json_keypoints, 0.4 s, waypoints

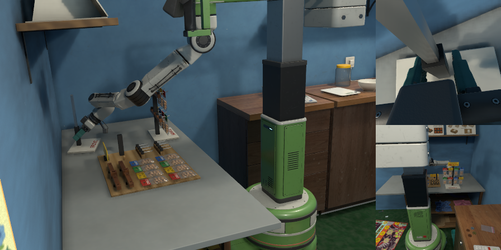R 910 -412 864, 74 -15 -66, -22 -97 -2, 42. Base. Camera 899 1550 1459, -29 -91 -29, -95 31 -6
{"arm": {"points": [820.8, -393.7, 942.8, 916.5, -381.8, 864.9, 902.6, -442.2, 863.4]}, "base": [0.0, 0.0, 0.000]}

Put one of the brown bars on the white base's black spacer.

{"arm": {"points": [737.6, -379.4, 980.4, 823.1, -353.8, 894.3, 818.4, -415.6, 893.6]}}
